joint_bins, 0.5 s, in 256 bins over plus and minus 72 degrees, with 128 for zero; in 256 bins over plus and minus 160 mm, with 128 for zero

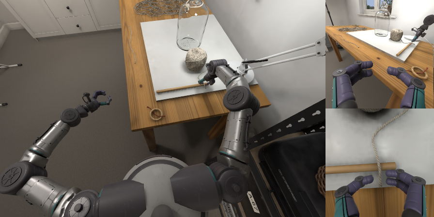R joints 110 33 31 49 -44 -54 87, 481 -334 798, 26 -2 -96, 2 -100 2, 17, tips 0 -15 84, 8 14 85, -8 14 85. L joints 73 65 99 100 -29 -17 19, 443 161 883, 63 -75 -19, -77 -64 0, 21, tips 0 17 84, 8 -15 85, -8 -15 85. Torso joints 193. Camera 44 -13 1413, 47 -9 -88, -19 -98 0

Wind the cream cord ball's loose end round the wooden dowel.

121 127 129 123 131 129 127 53 128 128 128 128 128 128 128 128 128 128 128 128 128 128 128 128 64 128 128 128 128 128 128 128 128 128 128
